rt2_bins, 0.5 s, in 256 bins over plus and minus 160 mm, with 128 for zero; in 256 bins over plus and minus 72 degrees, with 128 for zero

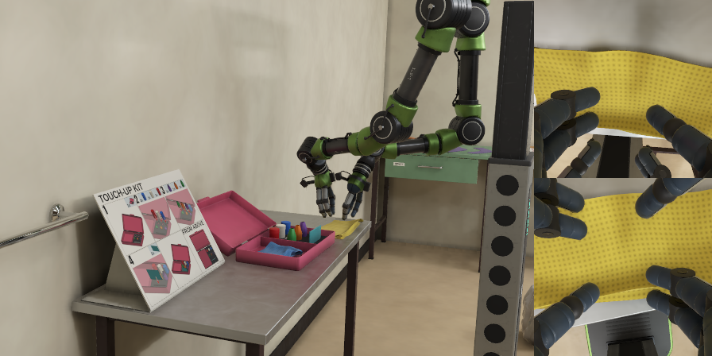R 406 -4 914, 25 -5 -97, -3 -100 5, 38, tips 0 -28 146, 12 27 147, -12 27 147. L 474 -3 914, -26 5 -96, 0 -100 -5, 38, tips 0 28 145, 12 -27 147, -12 -27 147. Base. Camera -263 2126 1418, 41 -89 -17, -91 -42 2

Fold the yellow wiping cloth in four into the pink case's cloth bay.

0 120 126 97 129 133 128 176 128 128 128 128 128 128 128 128 128 128 127 98 127 122 127 177 128 128 128 128 128 128 128 128 128 128 128 128
